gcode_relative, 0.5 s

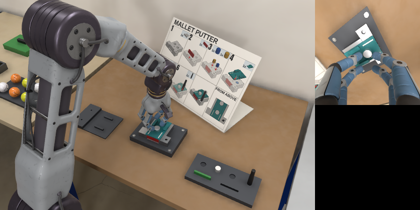R 772 -35 75, 8 12 -99, -86 52 0, 21, tips 18 -19 147, 18 19 146, -18 18 147, -18 -18 147. Base. Camera 108 -421 842, 65 36 -67, 48 -88 -1

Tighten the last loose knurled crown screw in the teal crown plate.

G91 G1 X0.0 Y0.4 Z-4.1 A0.0 B-0.1 C0.0 S13.4
M100 (thumb) 0.0 5.1 0.0
M100 (index) 0.0 -4.1 0.0
M100 (middle) 0.0 -4.9 -0.1
M100 (ring) 0.0 4.9 0.1
